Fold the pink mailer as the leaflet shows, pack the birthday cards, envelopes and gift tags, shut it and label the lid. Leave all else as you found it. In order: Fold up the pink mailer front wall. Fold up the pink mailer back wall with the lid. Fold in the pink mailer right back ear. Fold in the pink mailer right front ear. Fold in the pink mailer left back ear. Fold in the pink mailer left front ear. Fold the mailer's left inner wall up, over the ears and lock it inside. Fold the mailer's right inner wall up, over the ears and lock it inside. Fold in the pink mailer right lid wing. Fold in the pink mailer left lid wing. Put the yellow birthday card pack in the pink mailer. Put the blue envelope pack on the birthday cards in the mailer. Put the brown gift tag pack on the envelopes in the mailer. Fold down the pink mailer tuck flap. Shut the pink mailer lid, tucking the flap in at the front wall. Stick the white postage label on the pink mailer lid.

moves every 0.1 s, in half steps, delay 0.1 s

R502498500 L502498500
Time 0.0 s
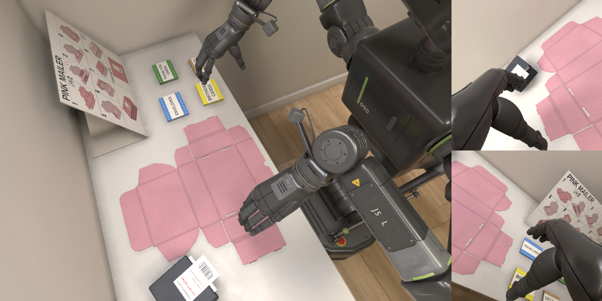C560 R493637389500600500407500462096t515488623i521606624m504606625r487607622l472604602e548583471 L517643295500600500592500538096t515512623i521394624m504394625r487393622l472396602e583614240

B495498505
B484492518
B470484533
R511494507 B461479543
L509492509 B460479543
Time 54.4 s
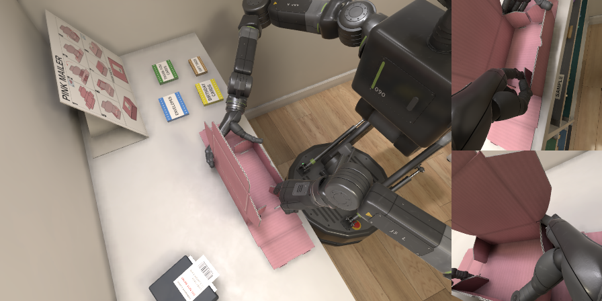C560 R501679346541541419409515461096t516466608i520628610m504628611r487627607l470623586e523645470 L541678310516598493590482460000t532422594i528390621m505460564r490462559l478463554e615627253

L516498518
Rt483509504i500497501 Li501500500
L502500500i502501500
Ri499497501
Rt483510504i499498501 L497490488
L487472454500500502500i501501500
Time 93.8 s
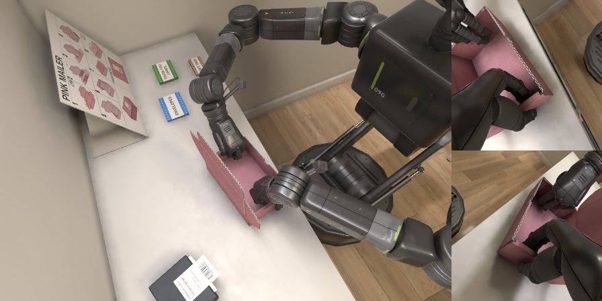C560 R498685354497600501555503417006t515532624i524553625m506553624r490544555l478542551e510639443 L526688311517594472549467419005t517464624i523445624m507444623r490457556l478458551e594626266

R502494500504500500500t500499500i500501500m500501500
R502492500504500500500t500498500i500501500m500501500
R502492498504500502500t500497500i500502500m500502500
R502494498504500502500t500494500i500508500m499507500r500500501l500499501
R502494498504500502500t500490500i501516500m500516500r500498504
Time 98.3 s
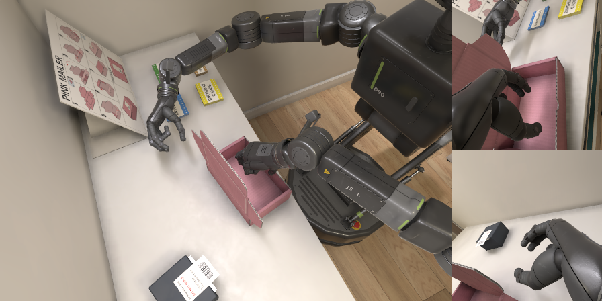C560 R456663350552535422417500444039t515520624i524574625m506574625r490540566l478539560e514648448 L516668331500600500590500456056t515489625i524417626m506417625r490460566l479461560e595615266

hold
hold
R504494498 L502498498
hold
R502496500
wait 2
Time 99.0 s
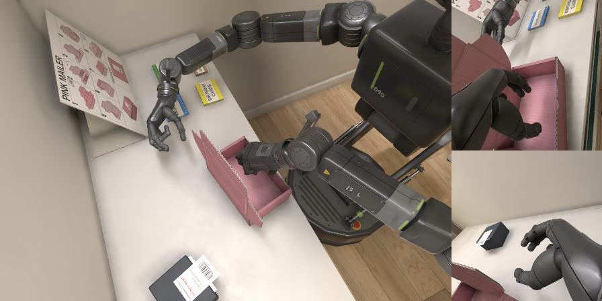C560 R456662350552535422417499444039t515520624i524574625m506574625r490540566l478539560e514648448 L516668331500600500590500456056t515489625i524417626m506417625r490460566l479461560e595615266

L494530497
L486560496
L482572496
R507496495 L484566496e483534510
R525496479500500498500 L490554497
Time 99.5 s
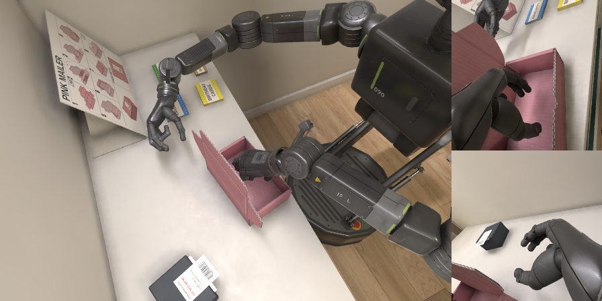C560 R456663350552535422417500444039t515520624i524574625m506574625r490540566l478539560e514648448 L513678331500600500590500456056t515489625i524417626m506417625r490460566l479461559e593621267

R543498463 L496542500
R554498472498500504500 L500532500
R555496496493500509500i500501500m500501500 L502526498
R554496517490500515500 L504518498
R556498521490500515500t501498500i500502500m500502500 L504518498
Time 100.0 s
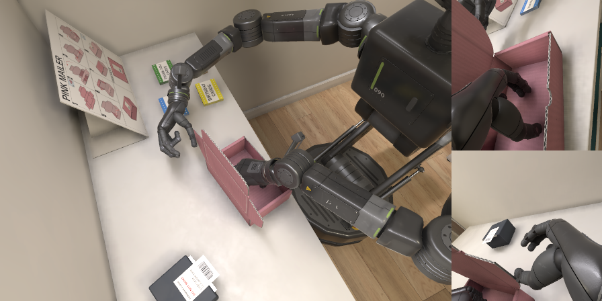C560 R466662345551534421417496444039t514520624i524574625m506574625r490540566l478539560e516649453 L511688330499600500590501456057t515490625i524417626m506417625r490460566l479461560e591626268

R559502509493500509500t501497500 Lt500499500
R559502493t502495501i499500500m501500500e513496528
R552498472505498493500t502494501
R541496457510498485500t502497501i500497500m500498500 Lt501498500m501498500
R529496455510500485500t502501500i500499500 Lt501497500i500499500
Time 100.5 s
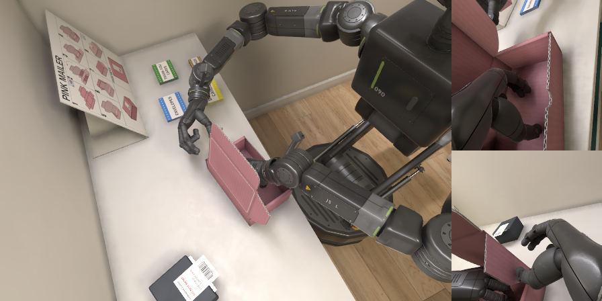C560 R480663346549534420417490445039t514522624i523575625m507575625r490540566l478539560e520649462 L511688331499600500590501456057t515491624i524418625m506418625r490460566l478461560e591626268

R521496462507500489500t501509499i500496499m499497499r500500498l501501498
R513496471t502516497i499493499m500494498r500500497l501500497 Li500499500m500498501
R509496477t501511498i499495499m500495499r500500497l501500497
R506498481t501502500i500499500m500498500r500500497l500500497 Lt501497500
R504496482t500499501i501500500m500499501
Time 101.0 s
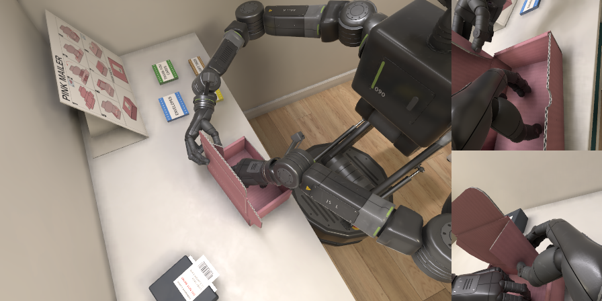C560 R485663337553534422417499444022t515532622i523569624m506569623r490540563l479539557e516646457 L511688330499600500590501456058t515490624i524417625m507417625r490460566l479461560e591626268

R504498486r500501498l500501499 Lt501496501i499499500
R502498486t501501500i500499500r500501499
R500498486t501502500i500498500m500499500r500501500
R500498486m500499500
R499498488t501502500m500499500 Lt501496500i501500500
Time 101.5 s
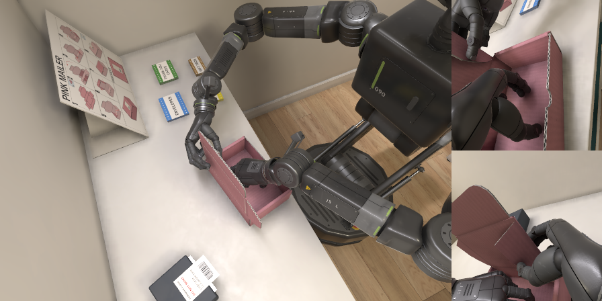C560 R485662334553534422417499444023t515530623i524568624m506568624r490541561l479540555e515646454 L511688330500600500590500456058t515490625i523417625m506417625r490460566l478461560e591626269

R497498490t501504499i500498500m500498499 Lm500498501
Rt501505499i499498500m500497499 Lt501495500
Rt501506499i499497500r500500499l500500499
Rt501506499i500497500m500497500
R500498498t501507499i500497500m500497500 Lm499497501
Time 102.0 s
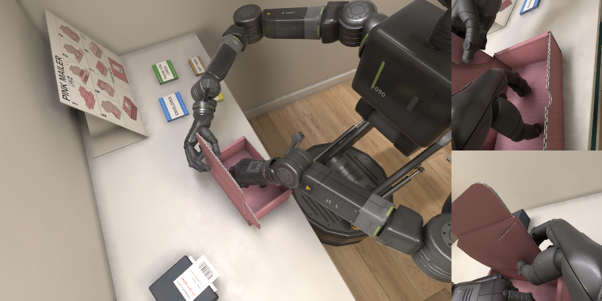C560 R484662332553534422417499444017t515533623i523565624m506565623r490541561l479540555e515646452 L511688330500600500590500456058t515490624i524417625m507417625r490460566l478461560e591626269

Rt501508498i500496499m500496499r500501499l500500499
Rr500501498l500501498
R502496502t501509497i500496499m500496499 Lt501495500
R503496506
R503498508t501503499i500498500m500500501r500500501l501499501
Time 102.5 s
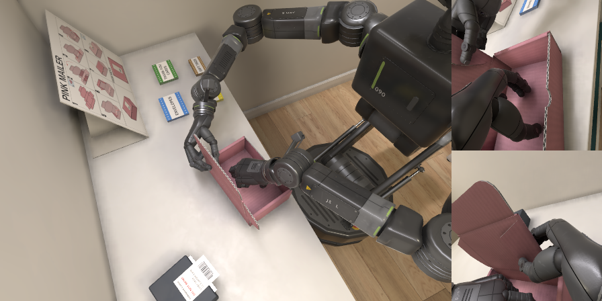C560 R484662332553534422417499444006t515540622i523561624m506560623r490542558l478541553e515646453 L511688331500600500590500456058t515490624i524417625m506417625r490460566l478461560e591626269

R501498510t500494502i500503501m500504502r500499505l501499504 Lt502495500m500498501
R501498510t500488503i500506501m500507502r500499504l501497504
R503498510t499489502i500505501m500505501l500499505
R505500513t499487501i500506501m500506501r500500502 Lt502494500
R502500514t499493500i500501500m500501500l500500502
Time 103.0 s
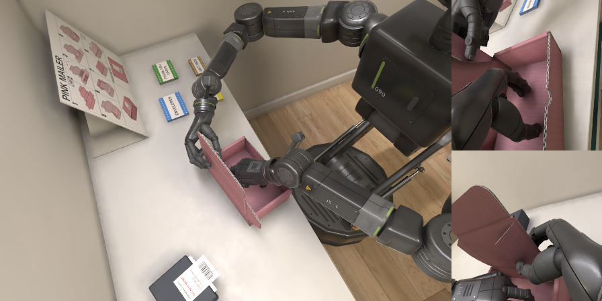C560 R485662334552534422417499444022t515529624i523566625m506566625r490541562l479539557e515646455 L511688330499600500590500456058t515490624i524417625m506417625r490460566l478461560e591626269

R500500518t500490500i500505500m500506500r500500502
R495498524t500495500i500502500m500502500r500500502
R490498533t501492500i500507500m500506500
R481500538t501496500i500503500m500503500r500499501e509496523
R464498552i500504500m500505500
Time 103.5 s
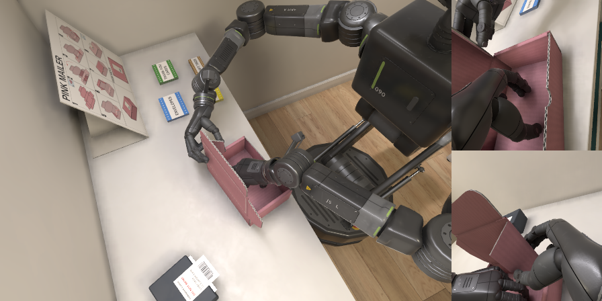C560 R483662342552534422417499444043t515516624i524574626m506573625r490541565l479539559e518646460 L511688330499600500590501456058t515490624i524417625m506417625r490460566l478461560e591626268

R455498557t500502500m500503500
R467498540
Lt502493500
R500498498t500501500
hold
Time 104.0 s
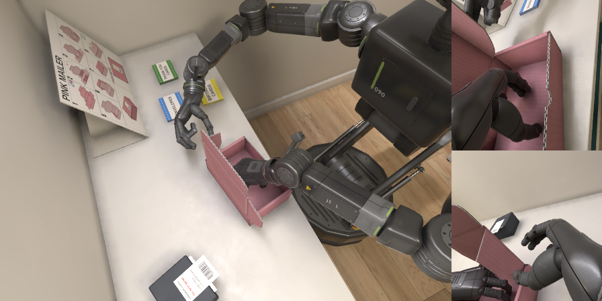C560 R476662351552534422417499444045t515516624i524576626m506577625r490540566l479539559e520647463 L511688330499600500590501456058t515490624i524417625m506417625r490460566l478461560e591626268

hold
hold
R500500500
hold
R500500498
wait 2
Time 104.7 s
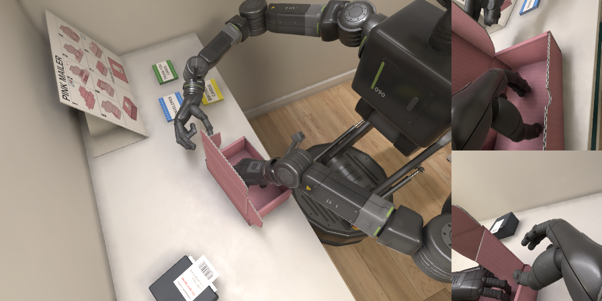C560 R476663351552534422417499444045t515517624i524576626m506577625r490540566l479539559e519647463 L511688330499600500590501456058t515490624i524417625m506417625r490460566l479461560e591626268

hold
R525492525509490507500 L512474497m500498502
R550484552516480514500t500499500i500501500m500501500 L521432494t501495500i500501500m500499501e518458488
R561478566520476518500 L529402491502498500500t499501500m500502500
R563480560520474518500i500501500m500501500 L540408485506498499500t499501500i500503500m500504499
R557484545520474520500 L552430470511494495500t499498500i500501500m500502499
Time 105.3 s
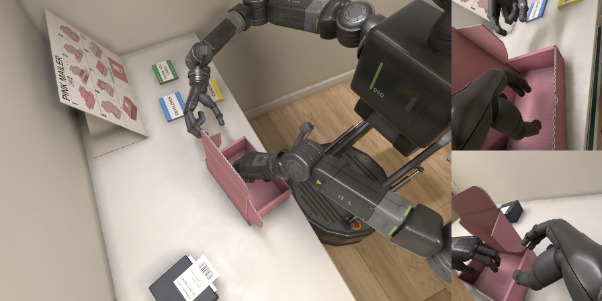C560 R485661362558548434425499433046t515516624i524577626m506577625r490540566l479539559e523642470 L515674329500600501590500457053t516485624i524418625m506416626r490460566l478461560e594619266

R549490526518476522500t500499500i500501500m500501500 L561452457515490494500t500492499i499503500m500503499r500500498l500500499
R542496505516476522500 L569468448519488492500t500498500i500504500m500505500r501500500l501500500e578494455
R537500490513476524500i500501500m500501500 L569476446521486492500t500497500m500504500e582504457
R536502482513476526500 L561480447523482493500t500501500m500502500r500500501l500500501e579512463
R535504480513478526500t500499500i500501500m500501500 L546486449525482493500t500499500i500501500m500501500e574520469
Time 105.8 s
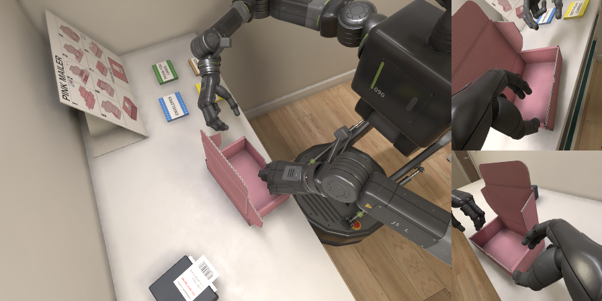C560 R497660366558568456442496418048t515515624i524578626m506579625r490540566l479539559e524637473 L531663317505598517594501467043t515481624i524422625m506422625r491460566l479461559e613616255

R533502478513478524500 L530488453527480495500t500494499i499504500m500504499r499500499l500500499
R535504478513478524500t500499500i500501500 L517492456529476497500t499500500i500502500m500502500r499500500l501500500
R535502476513478526500t500499500e483488476 L509494459529476497500t500496500i500503500m500503500r500500499
R535502478513478526500t500499500i500501500m500501500 L507494457530476498500t500503501i501500500m500499500r500500501
R537502478513478526500 L509494459530476500500m500501500
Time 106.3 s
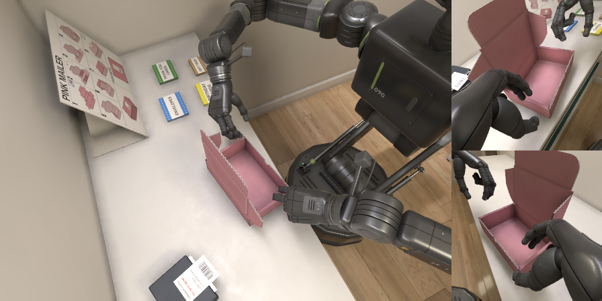C560 R505662361547585476461496408050t515514624i524579626m506579625r490540566l479539559e520636467 L537661306502591542599504487037t515478624i524426625m506425625r490460566l479461560e629622248

R535504476511478525500t500499500i500501500m500501500 L509496459528474499500
R532506472509478525500t500499500i500501500 L509496461528476499500
R524506465509478525500t500498500i500502500m500501500 L507496461528476499500i499501500
R517508458507478527500 L501496460528476499500
R512506449503478529500t500498500i500502500m500502500 L493498459528476501500
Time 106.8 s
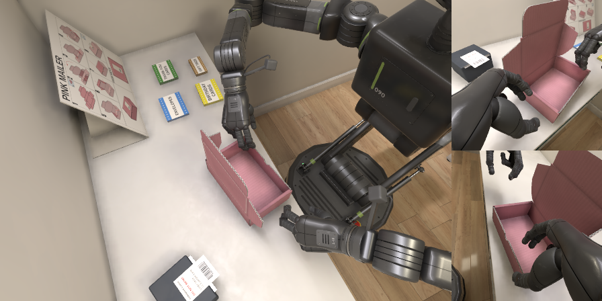C560 R512665352527596494484499401053t515513624i524581626m506581625r490540566l479539559e513634454 L537659295490575566599502513039t515480625i524426625m506426625r490460566l479461560e643629246

R509508445503478529500 L475502457528474503500
R507510444503478529500m500502500e481490437 L457506457527474507500e492518501
R507510444501478528500t500499500i500501500 L443510457527474509500e478522501
R506508448501480526500 L434510458527474511500e465530504
R506504468500488516500 L432510460527474511500e463534506
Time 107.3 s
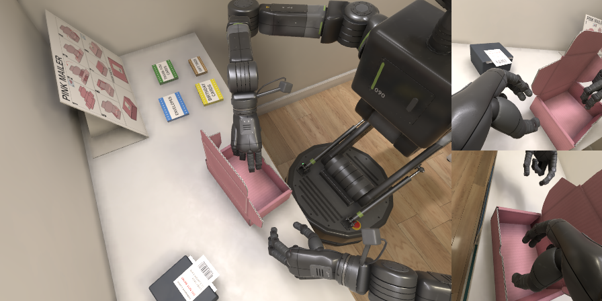C560 R513667339504600500502499400057t515511624i524582626m506583625r490540566l479539559e509632441 L526660285471557577594502534039t515481625i523426625m506426625r490460566l479461560e642633246

R503500490 L432510460525474513500e459536507
L432512460525474513500e456540511
L434508462523476511500
L459504475515484506500
L487502492
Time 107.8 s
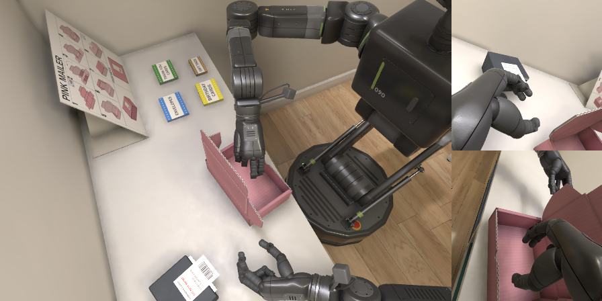C560 R513668336499600500506500400057t515511624i524583626m506583625r490540566l479539559e508631437 L507663274450535579584500554039t515481625i523426625m506426625r490460566l479461560e632643249

hold
hold
hold
hold
R500498504 L499496506
hold
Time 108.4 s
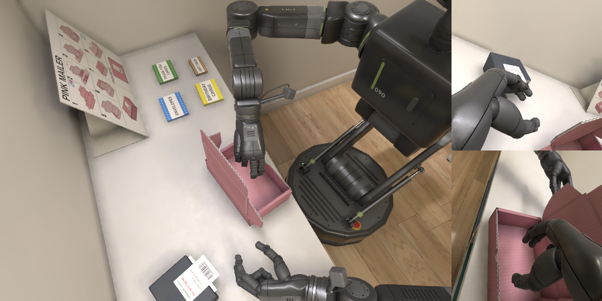C560 R513668336500600500506500400057t515511624i524583626m506583625r490540566l479539559e508632437 L507663273448534578583500555039t515481625i523426625m506426625r490460566l479461560e631644249

hold
hold
hold
Le498518504
Le499532506
Le499540510
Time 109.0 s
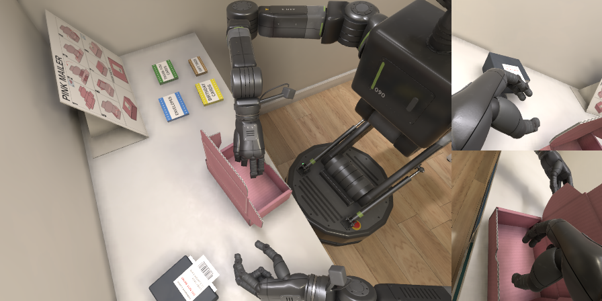C560 R512668336500600500506500400057t515511624i524583626m506583625r490540566l479539559e509632437 L506662274448534578583500555039t515481625i523426625m506426625r490460566l479461560e630645250

Le497542512
R502498502 Le496544514
Le494548515
Le492550519
Le489550523
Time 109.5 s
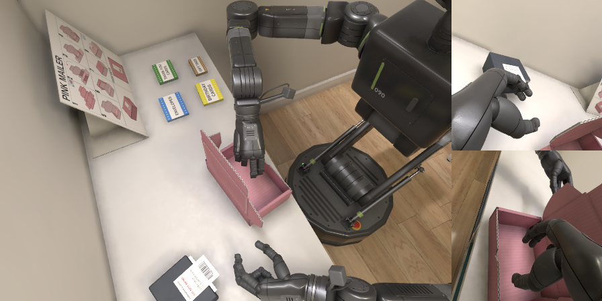C560 R512668336500600500506500400057t515511624i524583626m506583625r490540566l479539559e509632437 L507662274448534578583500555039t515481625i523426625m506426625r490460566l479461560e630655253

Le487550527
Le485550528
Le487538523
hold
hold
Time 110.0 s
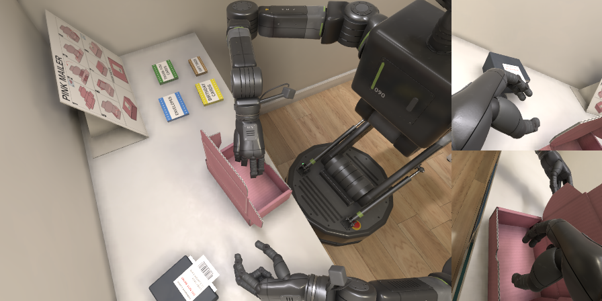C560 R512668336500600500506500400057t515511624i524583626m506583625r490540566l479539559e509632437 L507663274448534578583500555039t515481625i523426625m506426625r490460566l479461560e627668259

hold
R497530494
R493560487
R492574485
R492566485 L499498506
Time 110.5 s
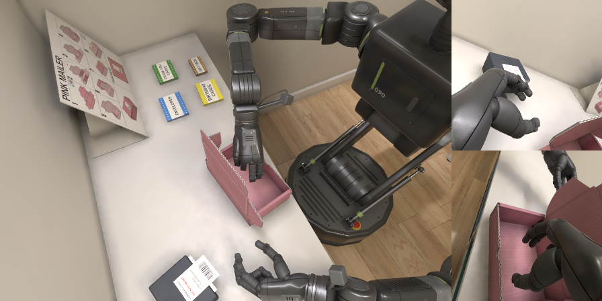C560 R512674335500600500506500400057t515511624i524583626m506583625r490540566l479539559e509635436 L507662274448534578583500555039t515481625i523426625m506426625r490460566l479461560e627668259

R495556489 L491498529
R496542496 L483498554
R500532500 L497496560498500504500
R502526500 L518494552493500509500i500499500
R502520502 L537498545490500515500
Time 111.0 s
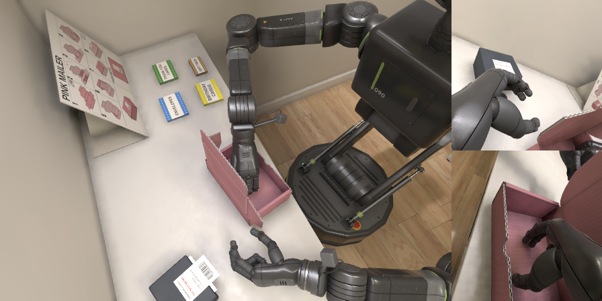C560 R510688332500600499506499400057t515510624i524582626m506583625r490540566l479539559e509642434 L505662283448534578583501555039t515481625i523426625m506426625r490460566l479461560e626669260

R502520502502498500500 L543500545490500517500t500502500i500498500m500498500
Rt500502500 L532502550
Ri500502500 L515502556m500499500
Rt500503500i500503500 L493500558505500493500t502506500
Rt499504500 L475498555510500485500t502503500i500503500m500503500
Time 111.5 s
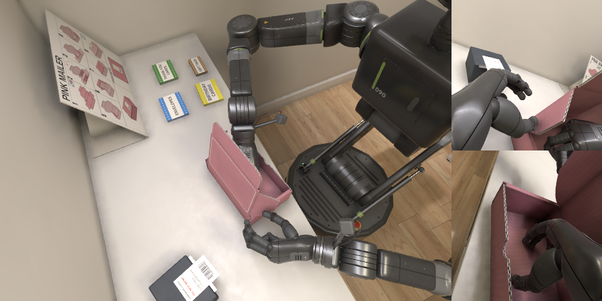C560 R510688332499600499506499400058t515508624i523581625m506582625r490540566l479539559e509642433 L513663296444534576583512555037t513477624i523424625m506424625r490460566l479461560e633675262

Ri500504500 L469494543510502485500t502499500i500501500m500501500r500500499
Rt499505500 L470496531507500489500t502491499i500503499m500503499r500500497l500500498
Rm500501500 L477498521505500495500t502484497i500506499m500505498l500500497
Rt499505501m500501501 L482498518t501490499i500504500m500504499r500500497
Ri501504501 L484498512t501498500i500501500m500501500r500500497l500500497
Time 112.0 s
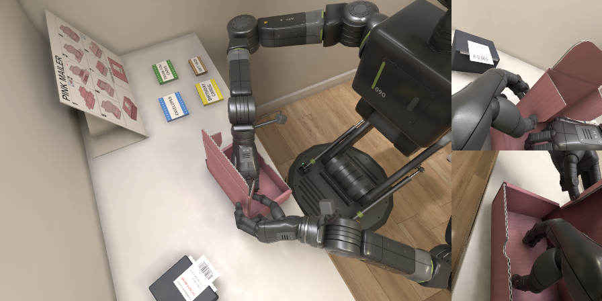C560 R510688332499600500506500400058t515509624i523582625m506583625r490540566l479539559e509642433 L507662304448534578584501555028t515472623i523428625m506428624r490460564l479461558e624676265

Rt499506501 L487498509t501501501i500501500m500501501
Ri501503500 L487498507t501500501r500499498l500499498
R502520504t499503500i500502500 L487498505
Rt500506500i500498500m500497500 L488498503t501498500i500501500m500502500
Rt500511499i499493500m500494499r500500497l501501498 L488498503t501497500i500502500m500502500l501500500
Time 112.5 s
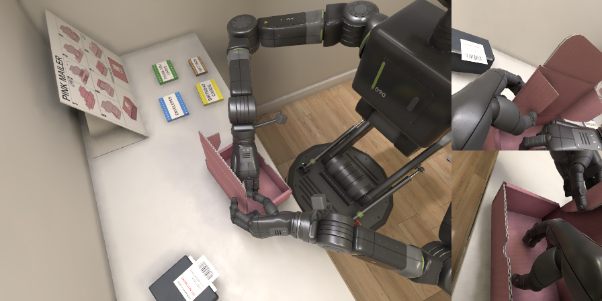C560 R510688332499600500506500400059t515510625i524585626m506583625r490540566l479539559e509642433 L504662307448534579584500555023t515469623i523431625m506431625r490459561l478460555e621676267

Rt501517498i499491499m500492498 L488500501t501496499i500502500m500502499
Rt501517498m500494499r500500497l501501497 L490500501t501495499i500503500m500503499
Rt501513499i500493500m500499500r500500497 Lt501494499i500503500
Rt500506500i500498500m500503501r500500497l500500498 L496498500t501494499i500503500m500503500
Rt500501501i500500501m500504501r500500497l500500498 Lt501493498i500503499m500503499r500499499l500500499
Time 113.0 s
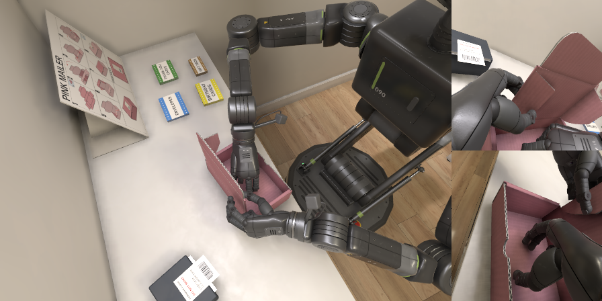C560 R510688332499600500506500400046t515517624i524579625m506576624r490540562l479540556e509642433 L501662307448534579584500555016t515466623i523435625m506434624r490459560l479460555e619676268

Rt500498500i500501500m500504500r500501498l500500498 Lt501492497i500504499m500504499
Rt500497500i500502500m500503500l500501499 Lt501492497i500504499m500504499r500499498
Rt500496500r499501500 Lt501494499i500502500m500502500l500499499
Rt500496501r499501502l500500502 L504498500t501491498i499502500m500502500r500500498l500499498
Rt500495501i500503501m500501501r500500503 L508498499t501490497m500502500
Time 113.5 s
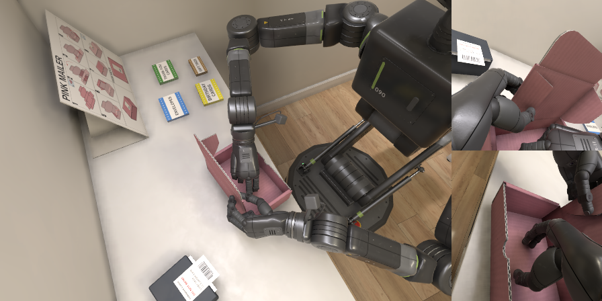C560 R510688332499600500506500400048t516517623i524579625m506581625r490541559l479541554e509642433 L501662307448534579584500555007t515462622i523439624m506439623r490458559l478459554e618676268

Rr500500503l500499503 L510498499t501494498i500503499r500499498
Rr500500502 L510498497t500498499i500502499m500501500
Ri500504500m500502500r500500502 L512498497t500499500i500501500m500501500r500500501
Rl501500501 L513498495t500501500i500499500m500500499r500501501
Rt499494501 L515500494t500501500m500499499
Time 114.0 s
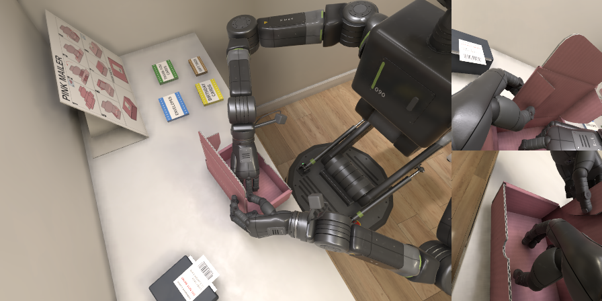C560 R510688332499600499507499400047t516517624i524579625m506581625r490541563l478540557e509642433 L503662307448534579584500555006t516460622i523438624m506439624r490457557l478459552e620676267

Rr500500501 L517500494t500499500i500501500m500501499
Rl500500501 L519498490t500499500i499500500m500501500
L524498487t500501499i499498499m500499499
L529498477t500512500i500490500m500492500r500500502l500501502e531488479
Re501502506 L532498468t500508500i500496500m500497500r500501504l501502503
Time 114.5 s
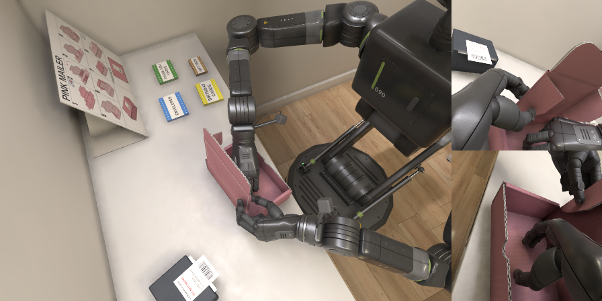C560 R510688332499600500506500400049t516517624i523580625m506582625r490541565l479540558e509642433 L508662304448534578583500555013t515464623i523435625m506435624r490458558l478459552e625676265

L536498448t500513501i501493501m500493501r500501504l501502503
L538498436t500511501i500493501m500492501r500501505l501502503
L526500455i501494501m500494501r500501503l500500502
Rr500500501 Li500498500r500500502l500500502
L500498502r500500502l500500502
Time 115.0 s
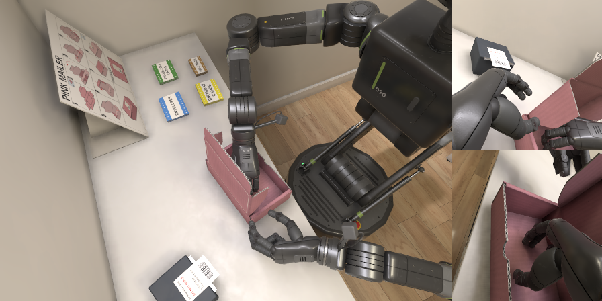C560 R510688331499600500506500400049t515517624i523580625m506582625r490541565l479540559e509641433 L516662292448534578583500555041t515481624i523424626m506424625r490460564l479462556e636671259

hold
L500498502l500500502
hold
L500500500
L498502500
hold
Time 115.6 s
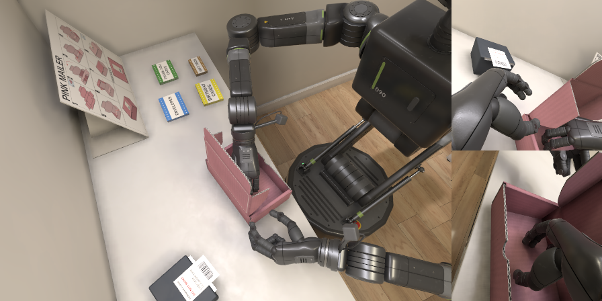C560 R510688331499600500506500400049t515517624i523580625m506582625r490541565l479540559e509641433 L516662292448534578583500555043t515482624i523424625m507424625r490460566l478461559e636671259

hold
hold
R501476508 L533490508489510493500
R503436510 L565484514477518487500
R505406513498504502500 L581478516471522487500
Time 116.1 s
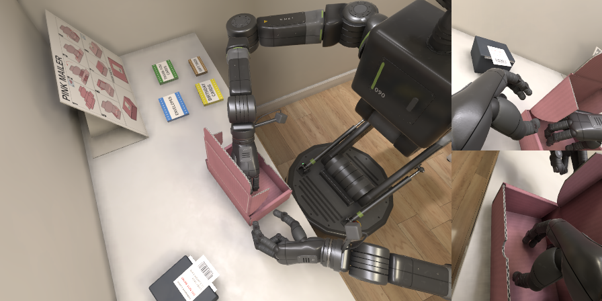C560 R510685332500600501506501400055t515513625i523582625m506583625r490541565l479540559e509640433 L520662292453540579586500551043t515482624i523424625m507424625r490460566l478461559e637670258

R507410525498506502500t500498500i500501500m500501500l500500501 L583478516469522486500
R501428542500510500500t500498500i500502500m500502500 L577482509470520484500
R497448560502516500500t500497500i500502500e508468553 L572486503470516484500
R495468580502522502500t500497500i500503500m500502500 L569488496468512484500
R495480594502526502500t500497500m500502500 L566488490465508486500
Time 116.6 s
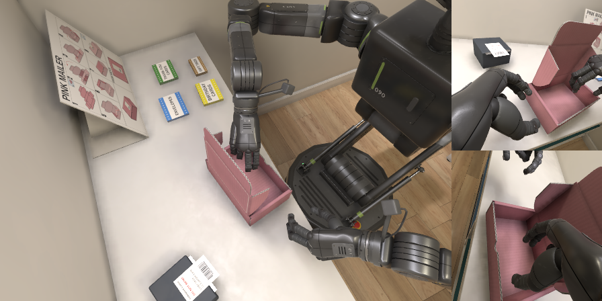C560 R510666342498600501496500400060t515510625i523584625m506584625r490541566l478540560e509631441 L541659294472565570593501536043t515482624i523424625m507424625r490460566l478461559e648658252

R492490604502528502500t500497500i500503500m500503500 L564488485463504486500
R490494604502530502500i500503500m500503500 L563490481463502486500
R484500599502532502500t500497499i500503500m500503500 L561492479463502486500
R479504592504534502500t500497499i500503500m500503500 L559492477463500486500
R470508587504534502500t500496500i500503500m500504500 L561492477463500486500
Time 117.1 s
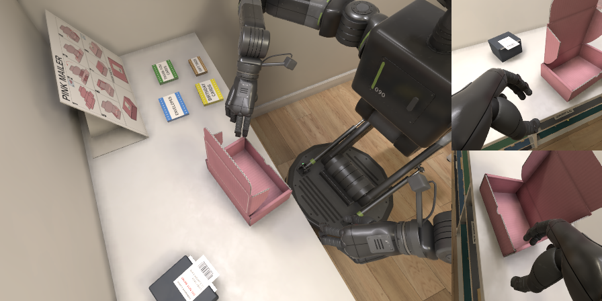C560 R506665371496600503466501406069t515505624i524589625m506589625r490541566l478540560e522629470 L560657287484590542594501534043t515482624i523424625m507424625r490460566l478461559e659645249

R464510580504534502500t500498500i500501500m500502500 L561494479463502486500
R461512576504536504500t500496500i500504500m500504500 L561494479463502486500
R457514571504538504500t501498500i500502500m500502500 L561494479463500486500
R455514571502540504500t501495500i500505500m500504500 L563494479463500486500
R455516571502538504500t500498500i500502500m500501500 L557494481465500486500
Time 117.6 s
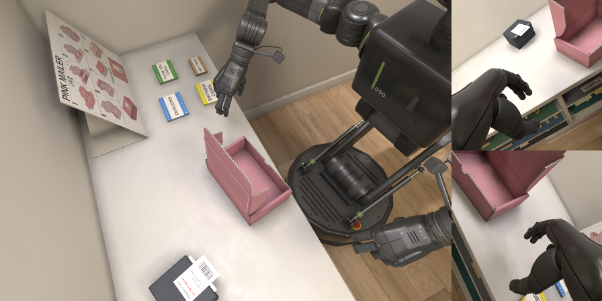C560 R497668390495600506439502421077t515501624i524593625m507593625r490541566l478540560e531629481 L575657280495599513594501534043t515482624i523424625m507424625r490460566l478461559e665638249

R456516569504538504500t500496500i500504500m500505500 L536496488479500491500
R454516569504538504500t500498500i500502500m500502500
R454516569504538504500t500495500i500505500m500505500
R453516571504538504500t500498500i500502500m500502500
R455516571504538504500t500496500i500504500m500505500
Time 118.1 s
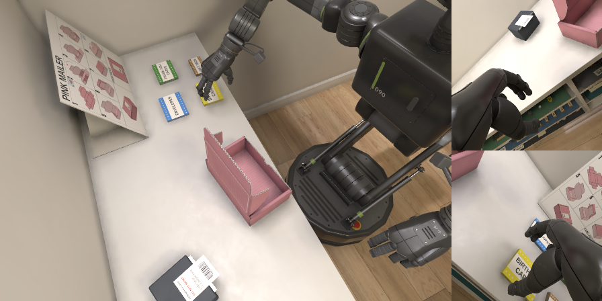C560 R485672409494599510415501447089t515494624i524599625m507598625r490541566l478540560e540629489 L581656277500600500594500533043t515482624i523424625m507424625r490460566l478461559e669636249

R458512564502534504500
R475508539502522502500
R492502513
hold
hold
